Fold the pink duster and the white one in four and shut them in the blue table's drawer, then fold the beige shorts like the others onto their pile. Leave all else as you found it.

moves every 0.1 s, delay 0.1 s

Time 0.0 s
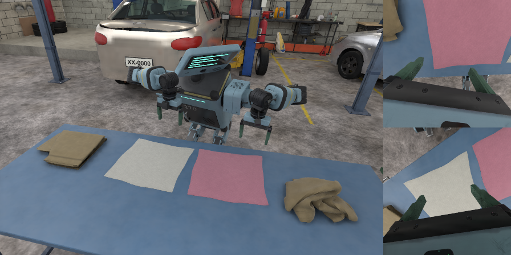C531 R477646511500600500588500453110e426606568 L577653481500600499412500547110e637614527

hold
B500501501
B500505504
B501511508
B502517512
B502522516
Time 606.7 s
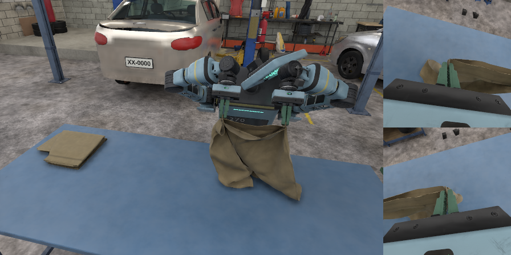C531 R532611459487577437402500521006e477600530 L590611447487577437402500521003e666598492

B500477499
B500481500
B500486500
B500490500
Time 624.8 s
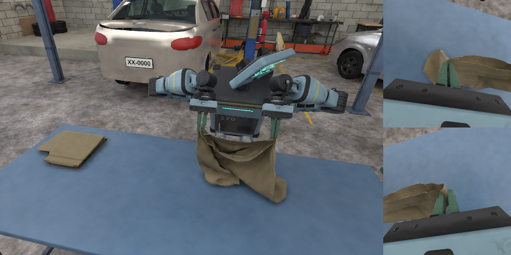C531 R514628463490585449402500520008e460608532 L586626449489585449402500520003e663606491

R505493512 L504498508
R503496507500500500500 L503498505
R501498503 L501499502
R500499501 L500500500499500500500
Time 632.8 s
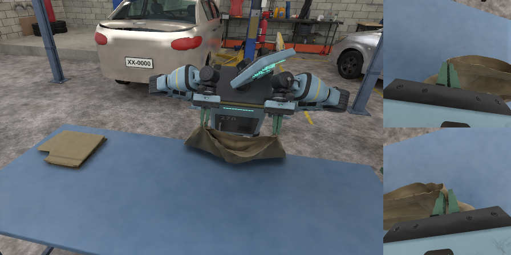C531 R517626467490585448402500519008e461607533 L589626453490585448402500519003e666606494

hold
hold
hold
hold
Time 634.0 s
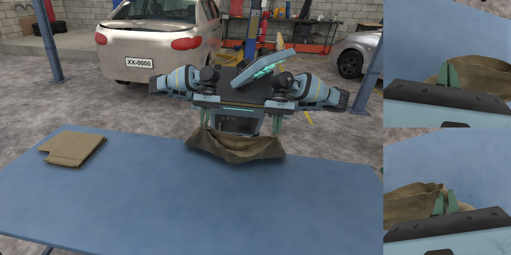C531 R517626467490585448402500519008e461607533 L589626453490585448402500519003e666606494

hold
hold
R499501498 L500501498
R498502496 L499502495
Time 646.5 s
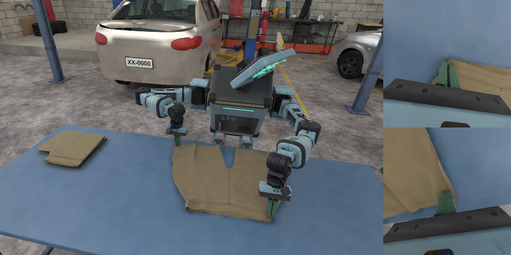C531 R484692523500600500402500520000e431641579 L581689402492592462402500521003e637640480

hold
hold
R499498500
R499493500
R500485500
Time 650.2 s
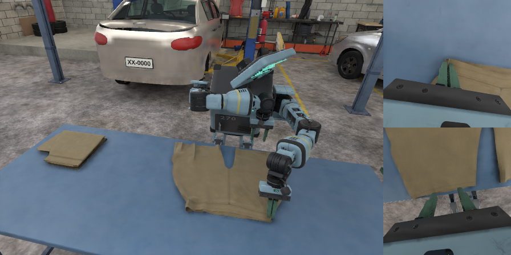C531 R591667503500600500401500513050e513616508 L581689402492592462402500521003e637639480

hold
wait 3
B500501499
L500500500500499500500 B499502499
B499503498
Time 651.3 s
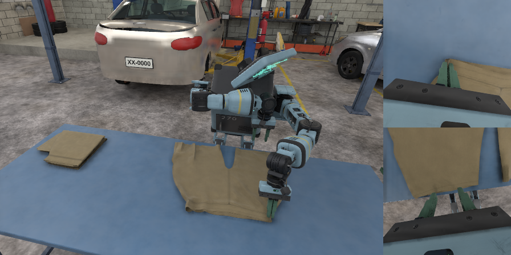C531 R593667503500600500401500514050e516616509 L581689402492592462402500520003e638639479

B499507495
L500500500500498500500 B498508494
B498509493
L500500500500498500500 B498510492
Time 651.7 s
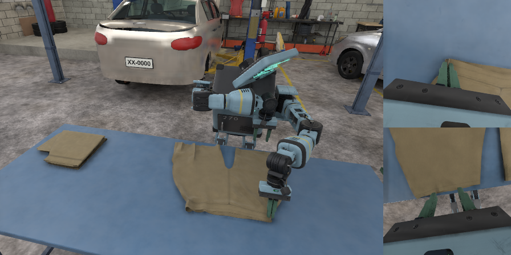C531 R594667502500600500401500516050e517616510 L581689402492592462402499520003e639639478

B498511492
L500501499500498499500 B498512492
B498513491
L500500500500498500500 B497513490
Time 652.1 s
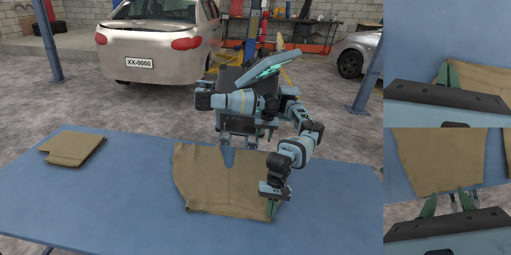C531 R597667502500600500402500518050e521616512 L581689402492592462402500520003e640639476

L501500500500498500500 B497513490
L500500500499498500500 B497514490
L500500500500497500500 B497515489
L501501499500497500500 B497515489
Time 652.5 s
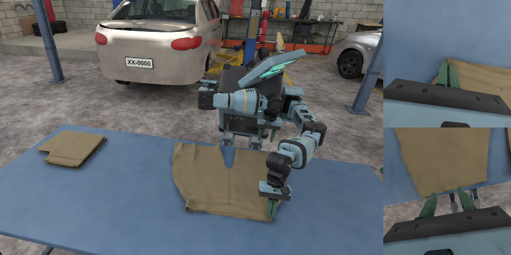C531 R600667502500600500402500521050e523616513 L581689402492592462402500520003e642639475

L500500500500498500500 B497515489
L499500500500498500500 B497516489
L500500500500497500500 B497516488
L501500500500497500500 B497516488
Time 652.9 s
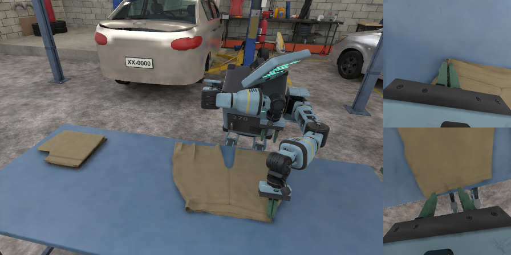C531 R604667501500600500403500525050e528616516 L581689402492592462402500520003e644639473

L500500500500498500500 B497517487
L499500500500498500500 B497517487
L500501499500497500500 B497517487
L500501499500497500500 B497517488
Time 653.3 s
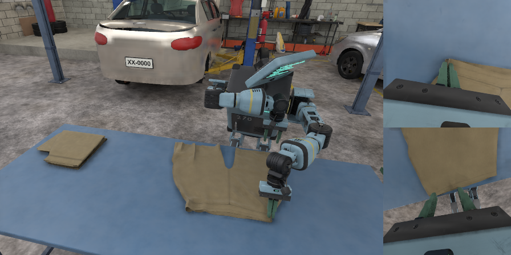C531 R607667500500600500404500528050e532616517 L581689402492592462402500520003e646639471

L500500500500497500500 B496517488
L500500500500497500500 B496517488
B497517487
L500500500500498500500 B497517487
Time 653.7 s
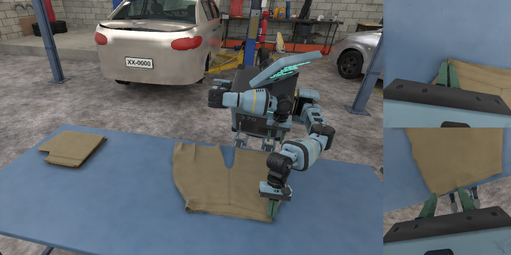C531 R612667499500600500405500532050e537616519 L581689402492592462402500520003e648639468

L500501499500497500500 B497516488
L500500500500497500500 B497516488
L500500500499497500500 B497516489
B497516489
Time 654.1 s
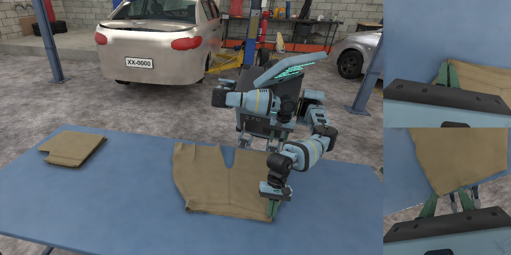C531 R615667498500600500406500535050e541616520 L581689402492592462402499520003e649639466

L500500500500498499500 B497515489
L500500500 B497514489
L499500500500498500500 B497514490
L500500500500497500500 B498513490
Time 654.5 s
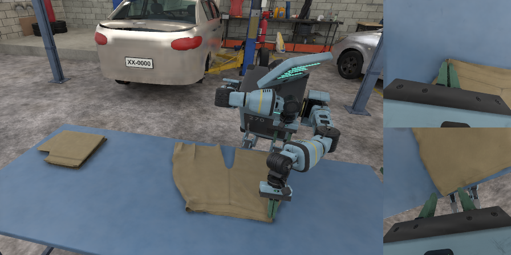C531 R618667496500600500408500538050e546616522 L581689402492592462402500520003e651639464

B498513490
L500500499500498500500 B498512491
B497511492
L500500500500498500500 B498510493
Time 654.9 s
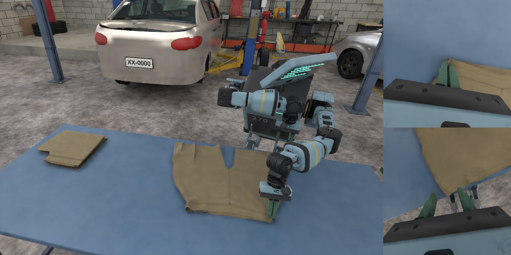C531 R621667495500600500409500541050e549616523 L581689401492592462402500520003e652639462

B498510493
L500501500500499500500 B498509493
L500501500500499500500 B498508494
L500500500 B499507495
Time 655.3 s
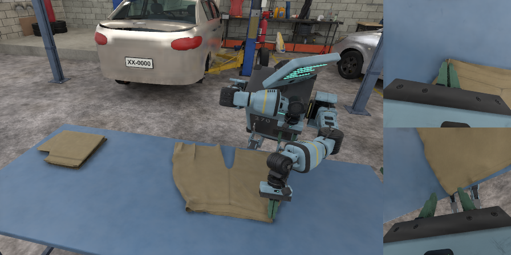C531 R623667494500600500410500543050e552616524 L582689401492592462402500520003e653639461

L500500500500499500500 B499506495
B499505496
L500500500500499500500 B499505497
B499504498
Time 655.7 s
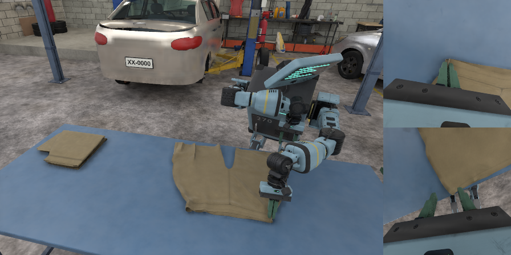C531 R624667494500600500410500544050e553616524 L581689401492592462402500520003e653639460

B499502498
hold
hold
hold
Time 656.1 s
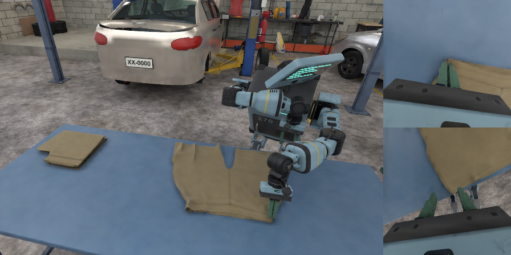C531 R625667494500600500410500544050e554616524 L582689402492592462402500520003e653639460

hold
R500502500500499500500
R501504501
R501507503500497500500
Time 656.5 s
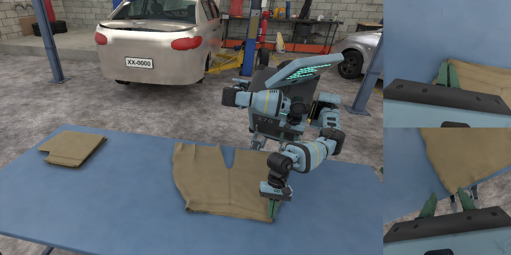C531 R625667494500600500410500544050e554617524 L582689402492592462402500520003e653639460

R502511504500495500503
R502515504500494500500
R502517504500493500500
R502519504500492500500
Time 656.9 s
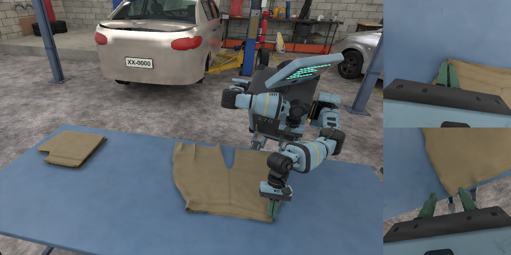C531 R626673496500600500407500536053e553620523 L582689402492592462402500520003e653639460

R502521503500492500500
R501521502500492500500
R501521502500492500503
R500521501500495500500
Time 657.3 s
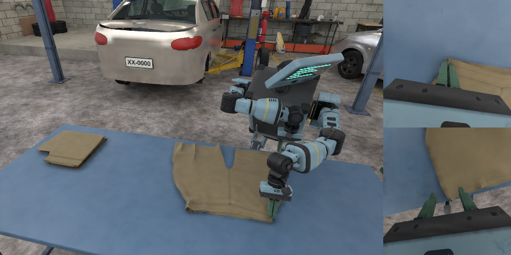C531 R626681497500600500403500525053e553624522 L582689402492592462402500520003e653639460

R500521500500498500500
R500519500500499500500
R500516500
R500511500
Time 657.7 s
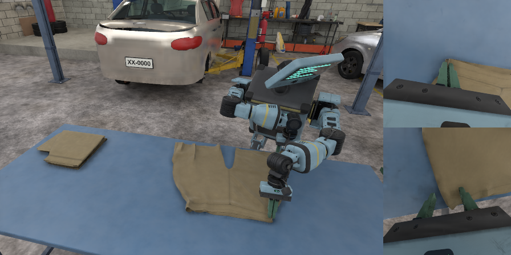C531 R626690497500600500402500522056e553629521 L582689402492592462402500520003e653639460

R500506500
R500503500
hold
hold
R500502500500500500495
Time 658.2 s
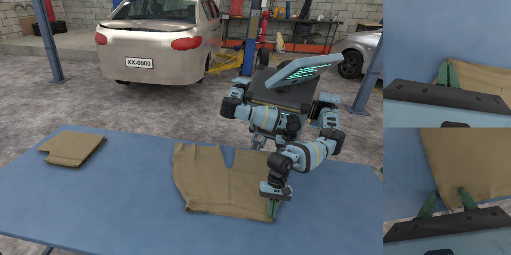C531 R626692497500600500402500522057e553630521 L582689402492592462402500520003e653639460

hold
hold
hold
R500502500500500499496
hold
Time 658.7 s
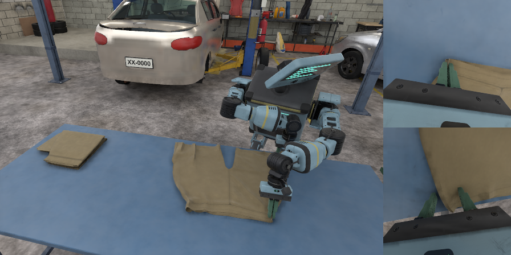C531 R626692497499600500402499522048e553630521 L582689402492592462402500520003e653639460

R501502500500500499495
hold
R500502500500500500494
R500502500
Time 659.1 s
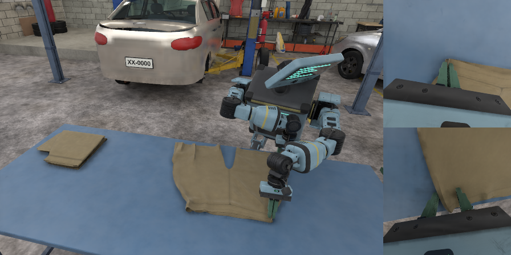C531 R626692497500600500402500522038e553630521 L582689402492592462402500520003e653639460

hold
hold
R500502500500500499497
R500502500500500499497
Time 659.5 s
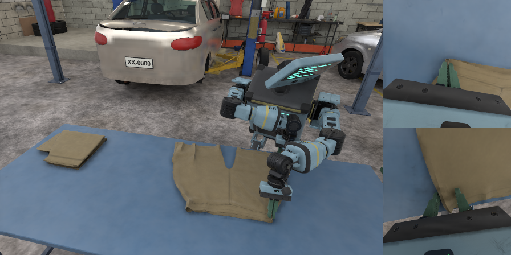C531 R626692497499600500402499522034e553630521 L582689402492592462402500520003e653639460

hold
hold
R501502500500500500495
hold
hold
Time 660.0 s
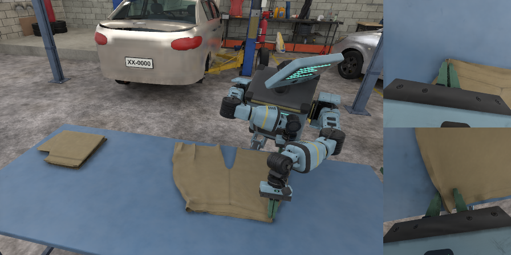C531 R626692497499600500402499522030e553630521 L582689402492592462402500520003e653639460

hold
R500502500500500499495
hold
hold
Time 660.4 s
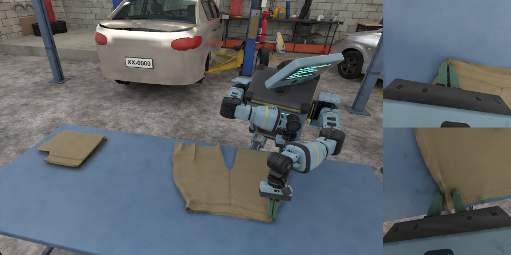C531 R626692497500600500402500522025e553630521 L582689402492592462402500520003e653639460

hold
R500502500500500500495
hold
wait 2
R500502500501500500495
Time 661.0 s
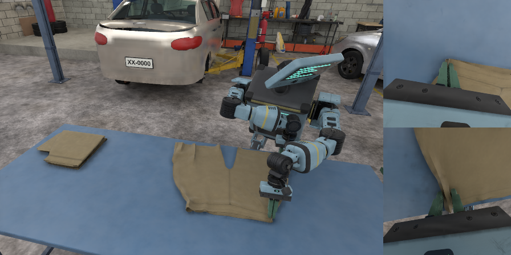C531 R626692497500600500402500522021e553630521 L582689402492592462402500520003e653639460

hold
hold
hold
R501502500500500499495
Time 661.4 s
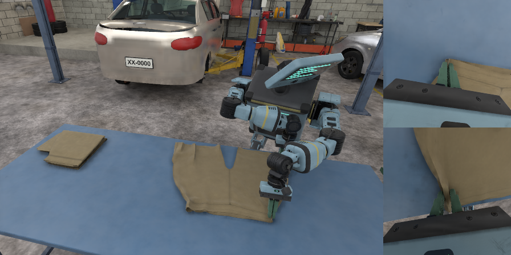C531 R626692497499600500402499522017e553630521 L582689402492592462402500520003e653639460

hold
R500502500
R500502500500500500500
R500502500500500500494
R500502500500500500494
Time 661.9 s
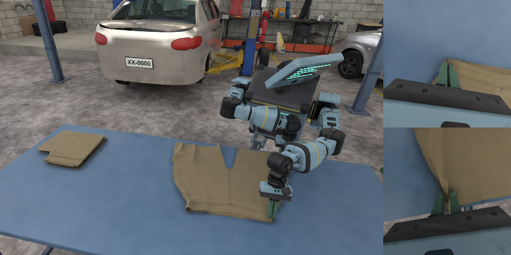C531 R626692497500600500402500522010e553630521 L582689402492592462402500520003e653639460

R500502500500500500495
R500502500500500500495
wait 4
R500500500 L500499500
R500496500500501499500 L500498500
R499490500 L499496500500501500500
